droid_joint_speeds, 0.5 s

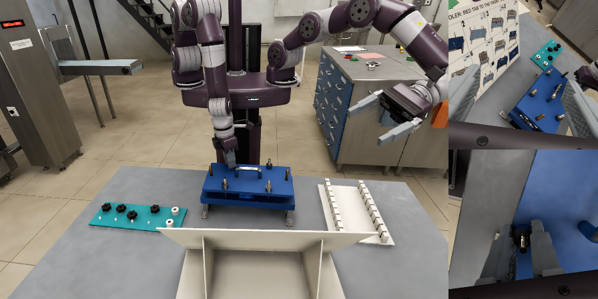R joints -29 22 50 98 40 11 56, 316 -14 129, -4 11 -99, 91 41 1, 21. L joints 41 52 8 68 -123 -93 -115, 512 329 372, 27 -88 -40, -87 -40 29, 94. Torso joints 849. Base. Camera 1075 39 651, -85 -8 -52, -7 100 -4

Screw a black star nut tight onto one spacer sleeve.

[0.02, 0.01, 0.01, -0.02, 0.00, 0.02, -0.02, 0.62, 0.00, 0.00, 0.00, 0.00, 0.00, 0.00, 0.00, 0.01, 0.000, 0.000, 0.000, 0.000]
